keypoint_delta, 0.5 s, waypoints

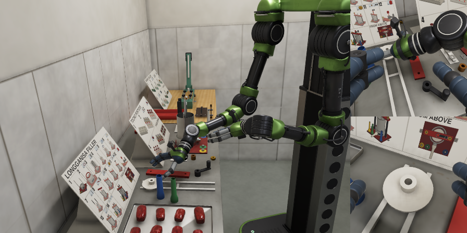R -114 688 1130, -83 48 -27, -36 -10 93, 102, tips 0 -60 145, 12 58 147, -12 59 146. L 137 518 1109, -85 38 35, 43 13 89, 57, tips 0 38 145, 12 -37 147, -12 -37 147. Base. Camera 1567, -2 36 93, 100 5 0

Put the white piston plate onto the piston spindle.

R470557490503502496499501504t500500500i500500500m500501500 L499500502502501503498500495t500501500i500500500m500500500 B500500500
